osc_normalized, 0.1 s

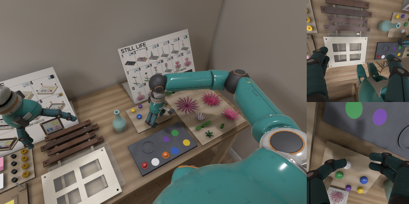R 488 -123 47, 0 0 -100, -46 89 0, 44, tips 0 -31 129, 12 30 131, -12 30 131. L 479 273 265, 2 -24 -97, 0 -97 24, 126, tips 0 75 145, 12 -74 147, -12 -74 147. Base. Camera 46 133 750, 59 -31 -75, -48 -88 -1

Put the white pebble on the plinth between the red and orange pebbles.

[0.073, -0.026, -0.026, 0.000, 0.000, 0.000, 0.30, 0.000, 0.000, 0.000, 0.000, 0.000, 0.000, 0.000, 0.000, 0.000, 0.000, 0.000, 0.000, 0.000, 0.000, 0.000, -1.00, 0.000, 0.000, 0.000, 0.000, 0.000, 0.000, 0.000, 0.000, 0.000, 0.000, 0.000, 0.000]
